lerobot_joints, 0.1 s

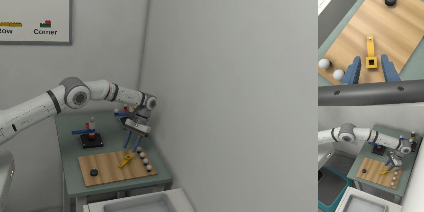R joints -27 66 48 -12 94 -22, 642 248 79, -32 -39 -86, -78 63 0, 38. Torso joints 492. Camera 438 -899 968, 23 84 -49, 97 -18 14
{"j1.pos": -27.2, "j2.pos": 66.0, "j3.pos": 48.5, "j4.pos": -11.9, "j5.pos": 93.7, "j6.pos": -21.5, "grip.pos": 34, "t1.pos": 492.3}

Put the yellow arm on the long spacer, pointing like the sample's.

{"j1.pos": -27.1, "j2.pos": 66.2, "j3.pos": 48.4, "j4.pos": -12.1, "j5.pos": 93.4, "j6.pos": -21.7, "grip.pos": 34, "t1.pos": 492.3}
